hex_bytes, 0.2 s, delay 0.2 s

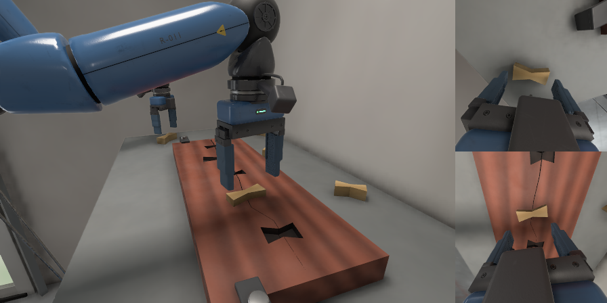R 34 166 346, 0 100 0, 88 0 48, 80. L -251 211 880, 0 100 0, -35 0 -94, 94. Base. Camera 228, -1 34 94, 100 3 0

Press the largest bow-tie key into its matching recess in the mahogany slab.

80080080080080080024F8017FA879800800800000800800800
